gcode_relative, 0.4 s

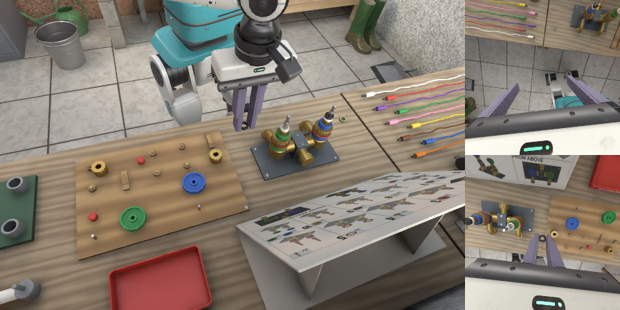R 496 -210 1003, 0 -1 -100, -28 -96 1, 19. L 341 228 1179, 0 0 -100, 0 -100 0, 128. Base. Camera 771 -459 1429, -43 36 -83, 57 82 6

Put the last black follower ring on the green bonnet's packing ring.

T1 G91 G1 X29.8 Y64.2 Z37.2 A0.0 B0.0 C0.0 S0.4
